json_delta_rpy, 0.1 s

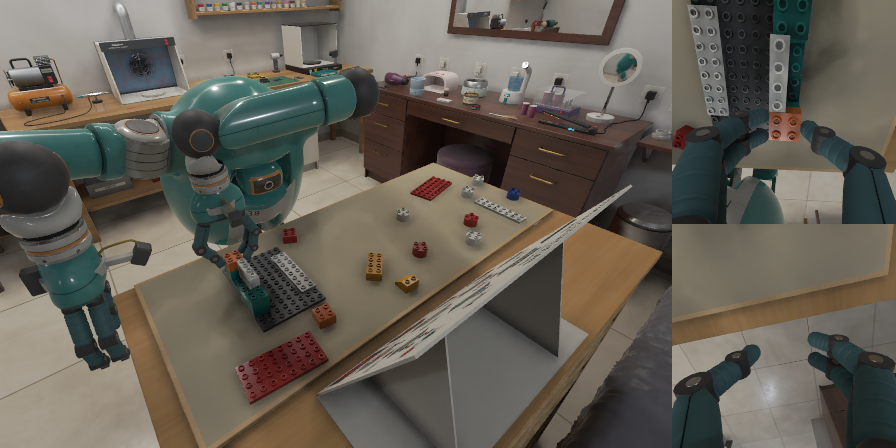R 457 -392 954, 3 -2 -100, 99 -16 3, 47, tips 0 -33 146, 12 32 146, -12 32 147. L 362 -181 928, 1 4 -100, -3 -100 -4, 31, tips 0 25 145, 12 -23 146, -12 -23 146. Base. Camera 886 -332 1334, -66 50 -56, 62 79 -2

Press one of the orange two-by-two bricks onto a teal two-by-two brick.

{"right": {"position": {"x": 2.4, "y": 7.7, "z": 0.1}}, "left": {"position": {"x": 0.8, "y": 3.5, "z": 9.7}, "grip": 0.33, "thumb": {"thumb_x": 0.0, "thumb_y": 2.0, "thumb_z": 0.4}, "index": {"index_x": 0.0, "index_y": -2.3, "index_z": 0.0}, "middle": {"middle_x": 0.0, "middle_y": -2.1, "middle_z": 0.0}}}
